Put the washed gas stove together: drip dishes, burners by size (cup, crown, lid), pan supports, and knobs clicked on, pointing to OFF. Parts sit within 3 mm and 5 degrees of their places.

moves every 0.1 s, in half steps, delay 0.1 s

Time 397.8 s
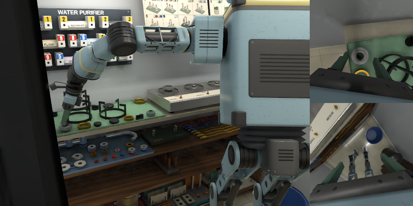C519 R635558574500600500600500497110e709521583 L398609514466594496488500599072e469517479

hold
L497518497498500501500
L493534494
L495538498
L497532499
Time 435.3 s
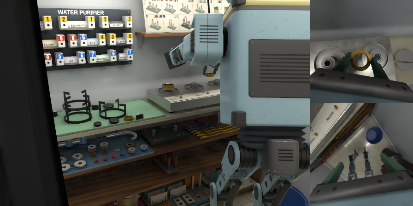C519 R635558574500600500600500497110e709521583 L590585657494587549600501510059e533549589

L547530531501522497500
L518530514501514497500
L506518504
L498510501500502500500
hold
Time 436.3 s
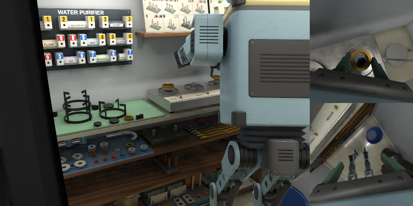C519 R635558574500600500600500497110e709521583 L599591663502587550600500496059e538550590

L503516492
L501512497
L500508500
L502506499
hold
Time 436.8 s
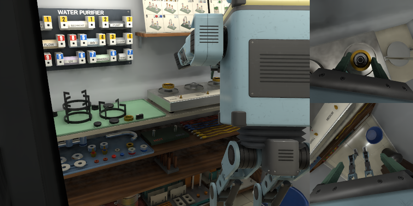C519 R635558574500600500600500497110e709521583 L600595662502587550600500496059e538552589

hold
hold
hold
hold
L500502500500500500512
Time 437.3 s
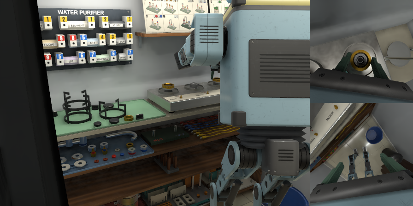C519 R635558574500600500600500497110e709521583 L600595662502587550600500496059e538552589

hold
hold
hold
hold
hold
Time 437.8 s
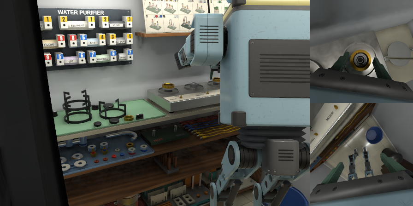C519 R635558574500600500600500497110e709521583 L600595662502587550600500495071e538552589

L488476496497490499500
L469454491497480499500
L430456480497476499500e448494494
L393476469496478500500e415506482
L374490463496480500500e398510469
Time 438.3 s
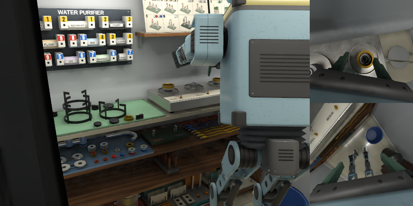C519 R635558574500600500600500497110e709521583 L593588660497587549600499507071e532550589

L368494459496480500500
L371500456496480500500
L372500451497480499500
L373498444496480500500
L378498440496480500496
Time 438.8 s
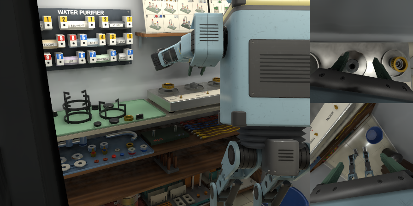C519 R635558574500600500600500497110e709521583 L558586648489589545597499526071e504551578

L382498434496478500500
L384498427496474500497
L385498420496474500500
L392498416495474498497
L397498412495476498500
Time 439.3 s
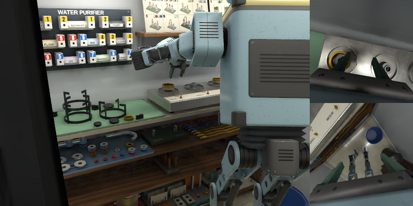C519 R635558574500600500600500497110e709521583 L523586627480590538588499548061e477544552

L400498408496476500500
L406498403497476499500
L411498398497476497500
L414498396497478497500
L417498391497480497497
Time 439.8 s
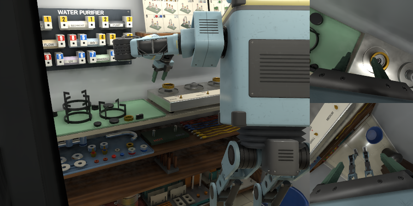C519 R635558574500600500600500497110e709521583 L500585603475592531576499565061e465529528

L422496389497482499500
L426498387497482499500e521388389
L427504385497480497500e534402394
L430512386497480497500e541418407
L433532389497478499500e536440428
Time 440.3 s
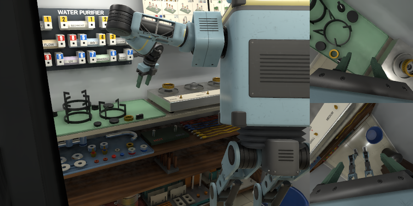C519 R635558574500600500600500497110e709521583 L480585573472593524563499577058e467499497

L441554399497478499500e523470454
L453582418497482497500e502506484
L467600442497488499500e485536510
L481592469497492499500e477548524
L493568488498494501500
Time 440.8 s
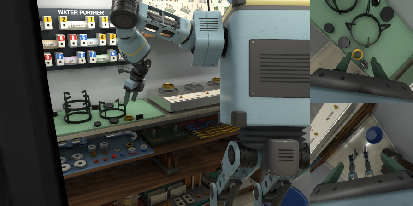C519 R635558574500600500600500497110e710521583 L466602548470594518549499587058e471495488

L499542498
L502522499
L500508500
hold
hold
